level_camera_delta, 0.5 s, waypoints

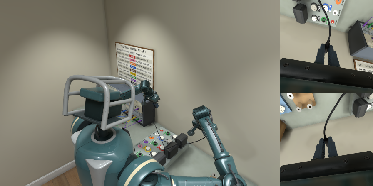R 349 615 723, 38 87 33, -65 0 76, 11. L 101 614 1040, 37 87 33, -67 1 74, 11. Base. Camera 1779, -1 44 90, 100 2 0

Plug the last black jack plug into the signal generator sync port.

R500501500500499500490 L500500500500500500490 B495523501
